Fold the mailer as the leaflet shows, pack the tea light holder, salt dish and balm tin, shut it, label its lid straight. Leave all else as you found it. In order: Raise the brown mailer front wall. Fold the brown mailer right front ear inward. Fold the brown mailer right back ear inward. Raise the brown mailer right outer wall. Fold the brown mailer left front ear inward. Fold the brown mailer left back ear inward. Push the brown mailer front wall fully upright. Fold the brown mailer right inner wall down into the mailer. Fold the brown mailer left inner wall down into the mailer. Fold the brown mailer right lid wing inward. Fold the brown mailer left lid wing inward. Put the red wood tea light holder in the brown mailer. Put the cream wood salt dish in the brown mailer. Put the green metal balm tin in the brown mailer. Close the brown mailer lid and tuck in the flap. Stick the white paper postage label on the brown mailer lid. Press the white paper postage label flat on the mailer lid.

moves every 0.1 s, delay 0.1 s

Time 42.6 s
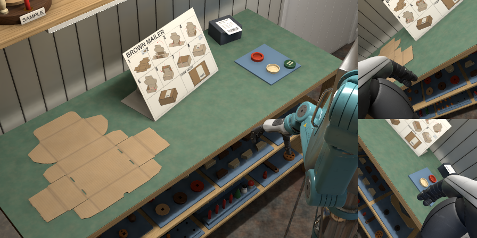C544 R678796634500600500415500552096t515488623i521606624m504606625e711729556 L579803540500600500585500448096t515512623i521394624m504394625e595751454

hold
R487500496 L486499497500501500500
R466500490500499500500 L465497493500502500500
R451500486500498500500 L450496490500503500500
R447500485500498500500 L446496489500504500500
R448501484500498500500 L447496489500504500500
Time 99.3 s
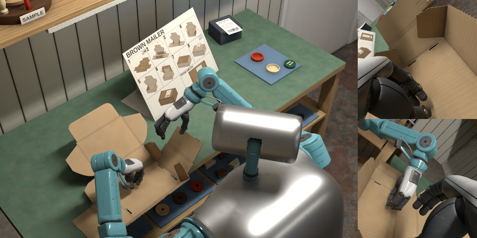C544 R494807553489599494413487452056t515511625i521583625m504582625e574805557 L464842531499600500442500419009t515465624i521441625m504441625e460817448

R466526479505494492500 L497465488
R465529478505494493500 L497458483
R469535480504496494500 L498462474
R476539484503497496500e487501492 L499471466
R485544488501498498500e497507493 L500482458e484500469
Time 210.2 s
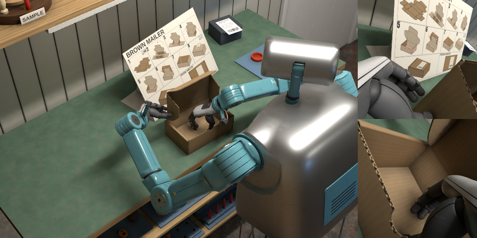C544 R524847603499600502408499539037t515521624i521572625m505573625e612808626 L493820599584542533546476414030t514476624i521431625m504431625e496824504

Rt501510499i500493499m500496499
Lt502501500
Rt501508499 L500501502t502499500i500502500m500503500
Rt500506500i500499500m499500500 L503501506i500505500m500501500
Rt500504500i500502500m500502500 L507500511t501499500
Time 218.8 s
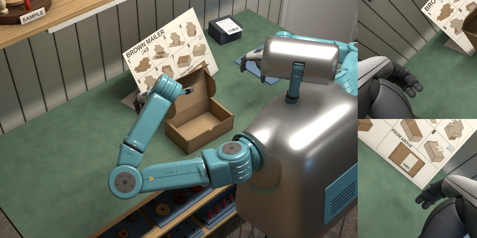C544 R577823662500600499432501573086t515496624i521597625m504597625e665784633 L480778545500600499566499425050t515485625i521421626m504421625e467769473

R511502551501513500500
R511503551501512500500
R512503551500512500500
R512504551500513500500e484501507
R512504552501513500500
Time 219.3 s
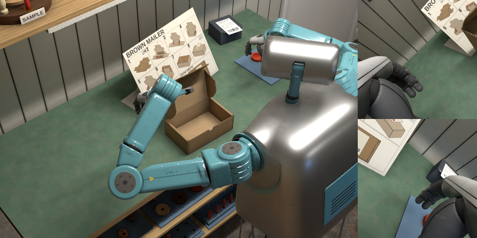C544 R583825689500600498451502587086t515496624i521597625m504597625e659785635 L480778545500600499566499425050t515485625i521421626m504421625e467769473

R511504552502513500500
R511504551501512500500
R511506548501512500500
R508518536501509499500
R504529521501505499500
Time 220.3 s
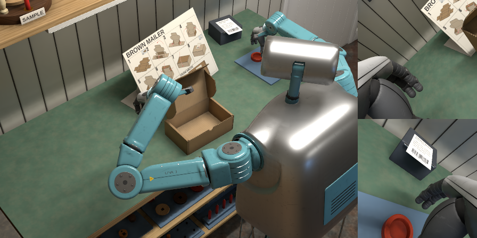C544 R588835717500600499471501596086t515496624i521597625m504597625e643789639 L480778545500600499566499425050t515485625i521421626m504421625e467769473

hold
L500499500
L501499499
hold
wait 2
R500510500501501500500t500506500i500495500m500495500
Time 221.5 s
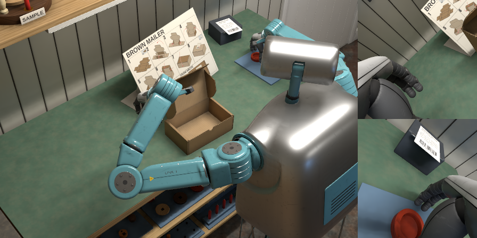C544 R588845716500600500472500596070t515505624i521589625m504590625e642793637 L480778545500600499566499425050t515485625i521421626m504421625e467769473

Rt500505500i500495500m500495500
Rt500505500i500495500m500495500
Rt500505500i500495500m500495500
Rt500504500i500495500m500495500
Rt500504500i500495500m500495500
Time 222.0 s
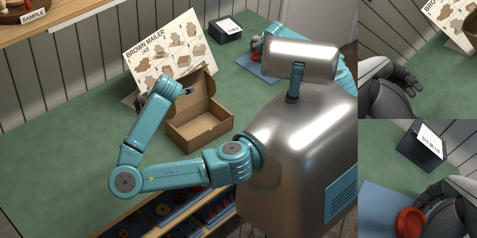C544 R588845716499600500472500596055t515512624i521582625m504583625e642793637 L480778545500600499566499425050t515485625i521421626m504421625e467769473

Rt500499500i500501500m500499500
Rt500506500i500497500m500499500
Rt500513499i500493499m500498499
Rt501517498i500490499m500495499
hold
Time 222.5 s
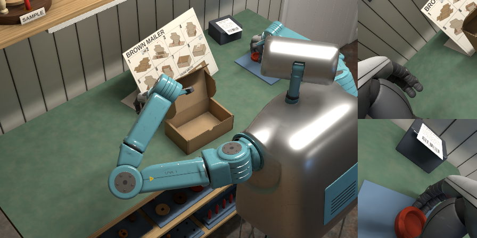C544 R588845716499600500472500596052t515514624i522580625m504581625e642793637 L480778545500600499566499425050t515485625i521421626m504421625e467769473

Rt501516498i499489499m500493499
hold
R500497500
R500485500
R500472500
R500466498
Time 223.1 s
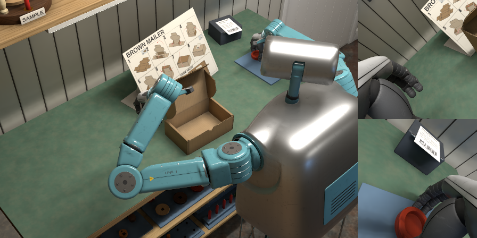C544 R588839716499600500472500596051t515514624i521580625m504580625e643791638 L480778545500600499566499425050t515485625i521421626m504421625e467769473

R499467494e509486503
R499474483500497500500
R498481470500493500500
R497486460500491500500
R497489455499491500500
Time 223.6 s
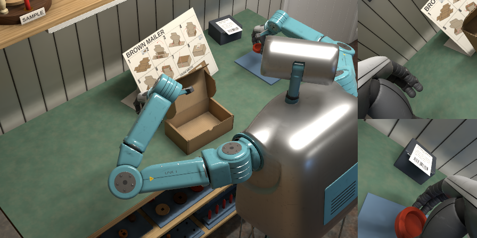C544 R587826705499600501465499594051t515514624i521580625m504580625e654786637 L481778545500600499566499425050t515485625i521421626m504421625e467769473

R497491453499491500500
R497491453499490500500
R497491452499490500500
R497491452499490500500
R496491452499490500500
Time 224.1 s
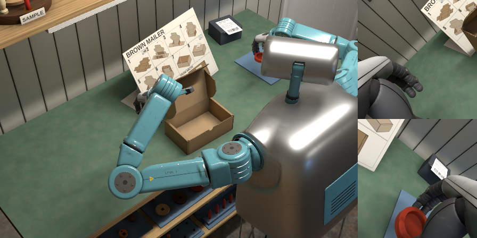C544 R586821680500600501449499586051t515514624i521580625m504580625e667782632 L480778545500600499566499425050t515485625i521421626m504421625e467769473

R496490453499490500500
R496490453499490500500
R497491456499491500500
R498495472499494500500
R499499489
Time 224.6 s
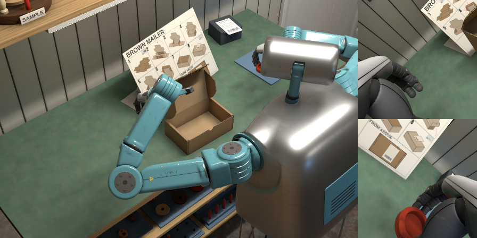C544 R586817658500600501436499577051t515514624i521580625m504580625e674777629 L480778545500600499566499425050t515485625i521421626m504421625e467769473

hold
hold
B499500500
B493500500
B485500500
B482500500
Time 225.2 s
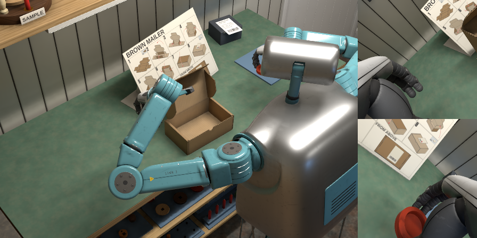C544 R586817657500600500436500577051t515514624i521580625m504580625e676777627 L481778544500600499566499425050t515485625i521421626m504421625e469769470

B489500500
hold
hold
hold
hold
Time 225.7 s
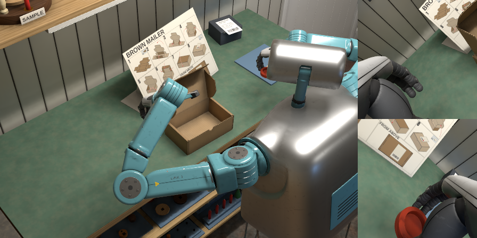C544 R589817654500600500436500577051t515514624i521580625m504580625e678777625 L484778541500600499566499425050t515485625i521421626m504421625e471769468

hold
hold
hold
hold
R489502482500494500500
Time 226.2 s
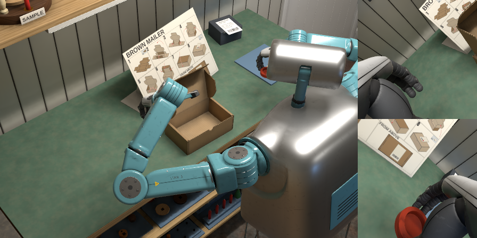C544 R589817653500600500436500577051t515514624i521580625m504580625e678777625 L484778541500600499566499425050t515485625i521421626m504421625e471769468

R478505464500488500500
R473507456500485500500
R473507456500485500500
R473506456500486500500
R473505456500486500500
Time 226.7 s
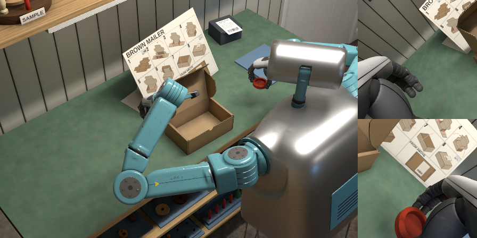C544 R578820634500600501421499561051t515514624i521580625m504580625e668786628 L484778541500600499566499425050t515485625i521421626m504421625e471769468

R471505458499486500500
R468505461499489500500
R464504465e447522506
R461502468500502500500e438520504
R458501471500506500500e433518499
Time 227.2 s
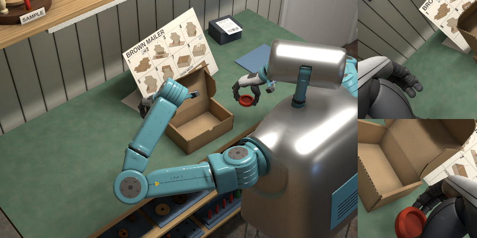C544 R561822613500600500412500547051t515514624i521580625m504580625e643798631 L484778541500600499566499425050t515485625i521421626m504421625e471769469

R457501472500506500500e434514493
R456501472500506500500e437510488
R456501472500506500500e440506484
R456500473500506500500e443503481
R457501473500505501500e447500478
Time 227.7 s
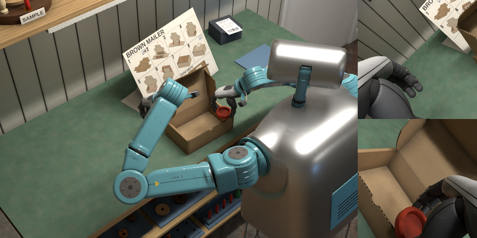C544 R539823598501600500418501557051t515514624i521580625m504580625e610803624 L484778541500600499566499425050t515485625i521421626m504421625e471769468

R457501473500505501500e452492480
R458502478500505501500e457479486
R462508497500504501500e474477495
R470514516e490488500
R483510517
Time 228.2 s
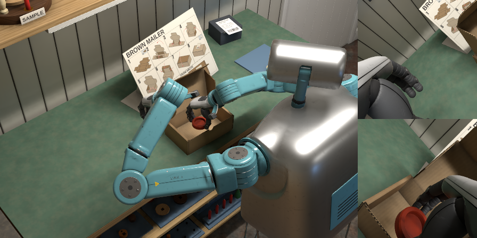C544 R517825589500600500423500564051t515514624i521579625m504580625e592796617 L484778541500600499566499425050t515485625i521421626m504421625e471769468

R494504508
hold
hold
hold
R500500501501500500500
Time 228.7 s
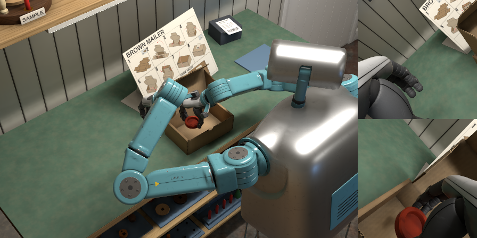C544 R514827592500600500423500563051t515514624i521579625m504580625e592796618 L484778541500600499566499425050t515485625i521421626m504421625e471769468

R499506500
R495517498
R493526497
R494529498
R495527499
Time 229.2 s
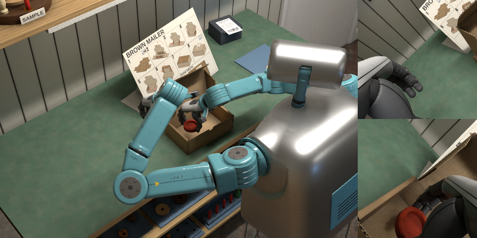C544 R512835592500600500423500564051t515514624i521579625m504580625e592800615 L484778541500600499566499425050t515485625i521421626m504421625e471769468

R496524499
R497520499500500500500
R499516500
R500511500e501501500
R501505500
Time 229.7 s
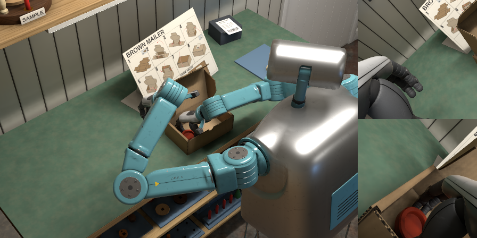C544 R511846591500600500423500564051t515514624i521579625m504580625e593804613 L484778541500600499566499425050t515485625i521421626m504421625e471769468

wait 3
Rt501508500i500495500m500497500
Rt500501500i500499500m500499500
Rt500499500i500501500m500501500
Rt500499500i500502500m500502500
Rt500498500i500502500m500502500
Rt500498500i500503500m500503500
Rt500494500i500506500m500505500
Rt500495500i500505500
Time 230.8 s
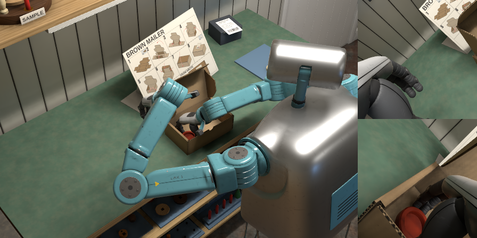C544 R511847591500600500423500564059t515510625i521583626m504584625e593803613 L484778541500600499566499425050t515485625i521421626m504421625e471769468

Rt500497500
hold
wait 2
R500496500
R501487500
R503478500
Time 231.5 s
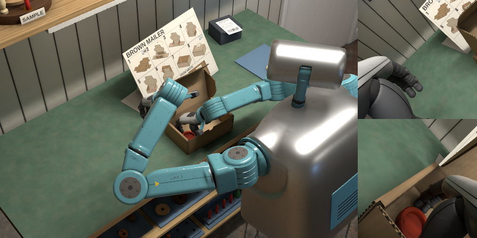C544 R511845591500600500423500564066t515506625i521587626m504587625e593803614 L484778541500600499566499425050t515485625i521421626m504421625e471769468

R504471500
R506467500
R509464500
R515468492
R521476479e497486505
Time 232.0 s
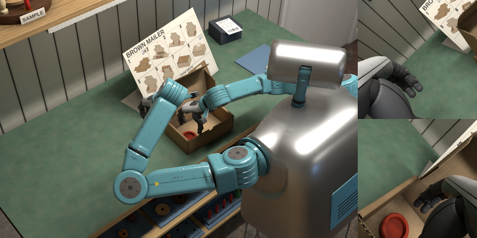C544 R515829591500600500423499564066t515506625i521587626m504587625e592797617 L484778541500600499566499425050t515485625i521421626m504421625e471769468

R519486477e495484505
R510494487e497490503
Re498497500
hold
hold
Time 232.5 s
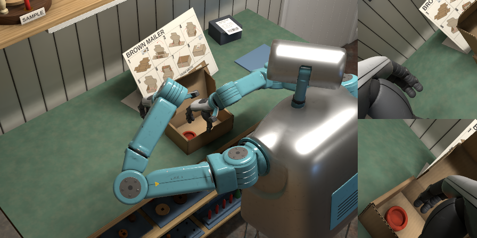C544 R521824584500600501423499564066t515506625i521587626m504587625e591793618 L484778541500600499566499425050t515485625i521421626m504421625e471769468

R517500511500498500500t500494500i500506500m500506500e518490517
R535500523499496500500t500490500i500510500m500510500e538487530
R544499530499495500500
R544499529500494499500
R542499528500494499500
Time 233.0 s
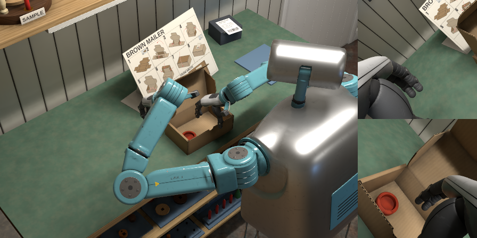C544 R535823594500600500419500559085t515497625i521597626m504596625e610790630 L484778541500600499566499425050t515485625i521421626m504421625e471769468

R542499528500494499500
R543499528500494500500
R543499528499495500500
R542499529499495499500
R540499530500495499500
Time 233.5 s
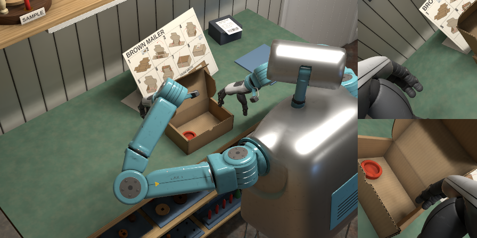C544 R557823609500600500413500550086t515496625i521597626m504597625e643786636 L484778541500600499566499425050t515485625i521421626m504421625e471769468

R535500534500500500500
R531500538500506500500
R526501542500511499500
R523501545500514499500
R521501547500515500500
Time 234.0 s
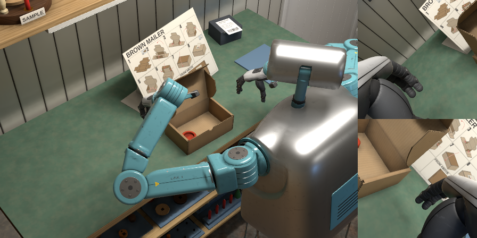C544 R573823629500600500417501556086t515496625i521597626m504597625e666779631 L484778541500600499566499425050t515485625i521421626m504421625e471769468

R521501547500515500500
R521501546500515500500
R521502546500515500500
R522503546501515500500
R522503546501515500500
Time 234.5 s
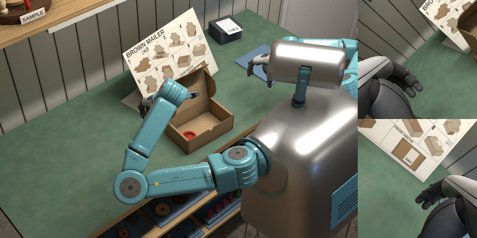C544 R584824654500600499436501577086t515496625i521597626m504597625e673776628 L484778541500600499566499425050t515485625i521421626m504421625e471769468

R522503546501515500500e502495499
R522503546500515500500
R522503546500515500500
R522505545501515500500
R522505545501515500500
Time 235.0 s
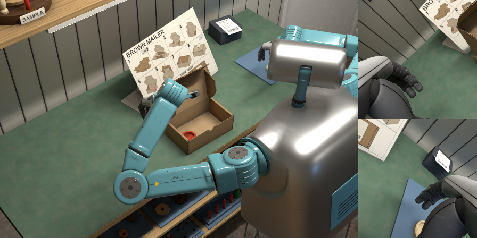C544 R595825679500600499459501591086t515496625i521597626m504597625e673775628 L484778541500600499566499425050t515485625i521421626m504421625e471769468

R521506542501514500500
R515518531501510500500
R508529518501506499500
R503523507
hold
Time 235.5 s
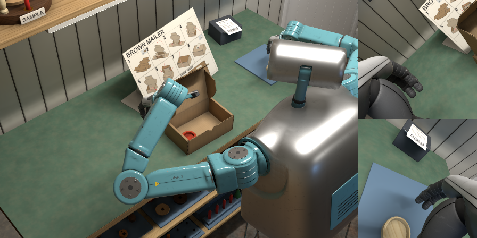C544 R603834696500600499477501597086t515496625i521597626m504597625e668779630 L484778541500600499566499425050t515485625i521421626m504421625e471769468

R500501500
hold
R500502500t500502500i500498500m500497500
R499510500t500504500i500496500m500495500
R499519500500499501500t500504500i500496500
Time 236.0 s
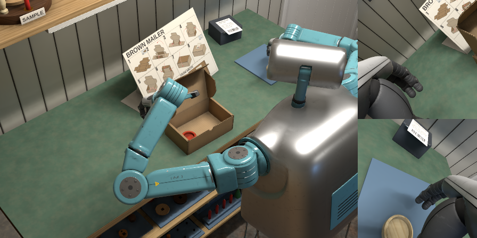C544 R603836696500600500477500597083t515497625i521596626m504595625e668780630 L484778541500600499566499425050t515485625i521421626m504421625e471769468

R500524500t500504500i500496500m500495500
R501523500t500504500i500496500m500495500
R500514500i500496500m500495500
Rt500503500i500496500m500495500
Rt500503500i500496500m500495500
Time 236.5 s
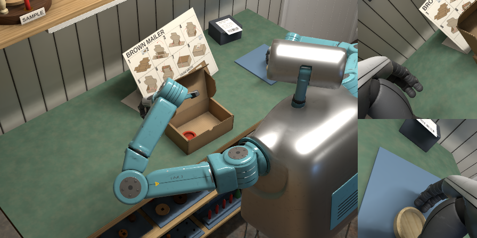C544 R603846696500600500476500597070t515503625i521589626m504588625e667783630 L484778541500600499566499425050t515485625i521421626m504421625e471769468

Rt500503500i500496500m500495500
Rt500503500i500496500m500495500
Rt500504500i500496500m500495500
Ri500495500m500495500
Rt500504500i500495500m500495500
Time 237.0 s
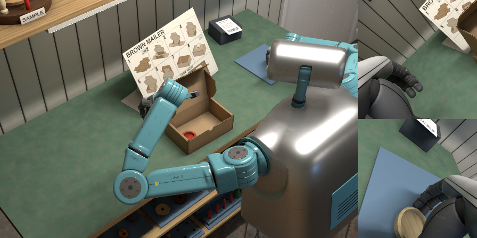C544 R603845696500600500476500597058t515508625i521583626m504580625e667783630 L484778541500600499566499425050t515485625i521421626m504421625e471769468

Rt500504500i500495500m500495500
Rt500499500i500495500m501500500
Ri500495500m500501500
Rt500501500i500499500m500499500
Rt500509499i500497499m500496499
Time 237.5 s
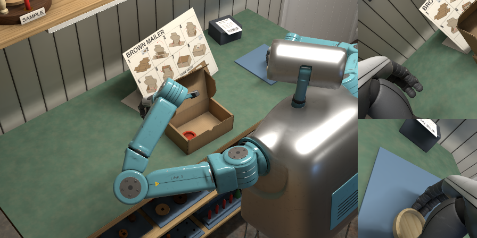C544 R603845696500600500476500597055t515507625i521576626m504578626e667783630 L484778541500600499566499425050t515485625i521421626m504421625e471769468

Rt501516499i500494499m500494499
Rt501518498i500491498m500494498
Rt501516499
Rt501517498i499489498m500492498
hold
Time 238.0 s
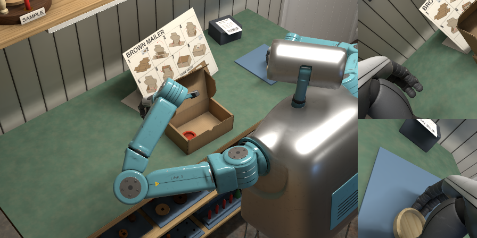C544 R603845696500600500476500597051t516510624i522576625m504577625e667783630 L484778541500600499566499425050t515485625i521421626m504421625e471769468

hold
hold
R500484500
R500469500
R499463497e505485501
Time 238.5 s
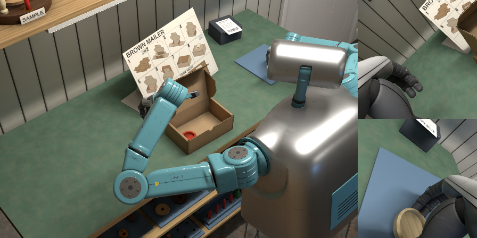C544 R603841696499600500476500597051t516510624i521576625m503576625e668781630 L484778541500600499566499425050t515485625i521421626m504421625e471769468

R496468491500499500500
R490476479500494500500
R484483468500489500500
R480489459500486500500t499517499
R478492455499485500500
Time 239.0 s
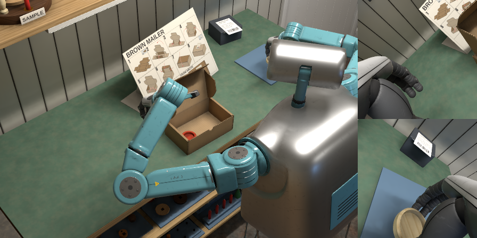C544 R598827686499600501466499594051t516510624i521576625m503576625e673776628 L484778541500600499566499425050t515485625i521421626m504421625e471769468

R478494454499484500500
R478494454500484500500
R478494453500485500500
R477495453499485500500
R477496454499485500500
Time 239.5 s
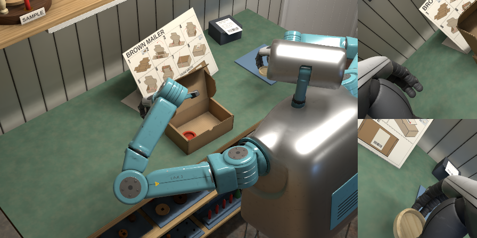C544 R587824660500600501441499581051t514510625i521576625m503576625e674775628 L484778541500600499566499425050t515485625i521421626m504421625e471769468

R478497454499485500500e492501505
R479498453499485500500
R479498453500485500500
R478499452500485500500
R478499453499486500500
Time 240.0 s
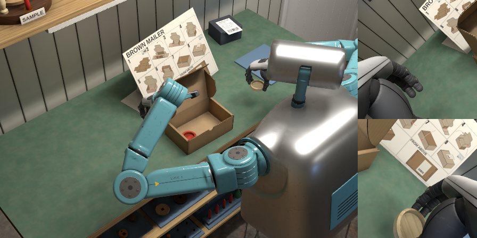C544 R576823635500600501421499562051t514510625i521576625m503576625e667778631 L484778541500600499566499425050t515485625i521421626m504421625e471769469

R476500456499487500500t501518498i500490499m501493499
R472500460500490500500
R465500465500497500500e447515511
R460500469500505500500e436515509
R457501473500509500500e430515503
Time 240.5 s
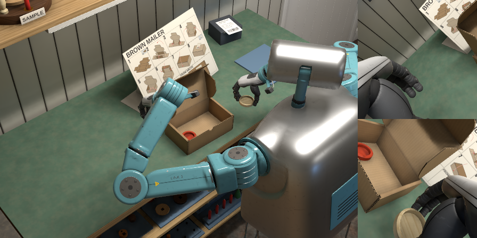C544 R561822614500600500413499549051t515510625i522576625m504577626e643786636 L484778541500600499566499425050t515485625i521421626m504421625e471769468

R455502475500509500500e430514497
R455501476500509500500e433510491
R456502480500509500500e441507486
R461508498500506500500e463504489
R468514515
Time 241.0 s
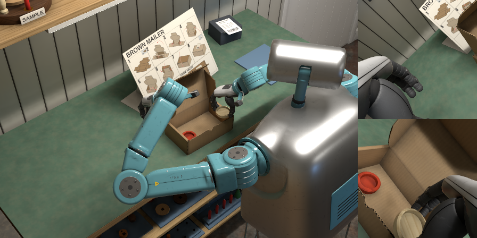C544 R538824601500600500422500563051t515510625i522576625m504577626e612791630 L484778541500600499566499425050t515485625i521421626m504421625e471769468

R482511517t502517498
R494504508500500501500
hold
R501500500
hold
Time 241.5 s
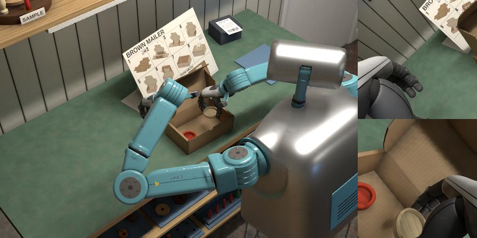C544 R531827606500600500423500564051t516510625i522576625m504577626e611792630 L484778541500600499566499425050t515485625i521421626m504421625e471769468

hold
R502511503
R505523505500499500500
R506529506
R504528506
